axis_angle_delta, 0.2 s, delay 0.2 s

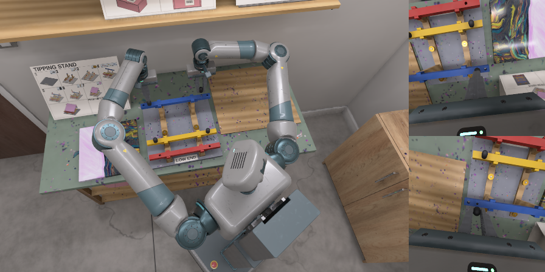R 578 -224 202, 0 0 -100, 46 89 0, 21. L 689 18 217, 0 0 -100, 46 89 0, 0. Base. Camera -43 283 1228, 35 -30 -89, -63 -77 1

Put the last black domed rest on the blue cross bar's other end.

right position: -0.5 0.2 -0.3; gripper: 0.0
left position: 0.0 0.1 0.0; gripper: 0.0
